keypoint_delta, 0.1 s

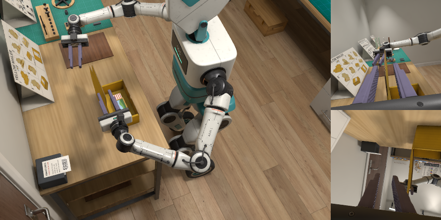R -382 1252 1029, 14 18 -97, 99 0 14, 30. L -208 1155 792, -40 8 91, 91 0 41, 36. Base. Camera 1424, 4 85 53, 100 -5 0

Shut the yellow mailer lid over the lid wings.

R500500500 L501501499466500486531500515 B500500500
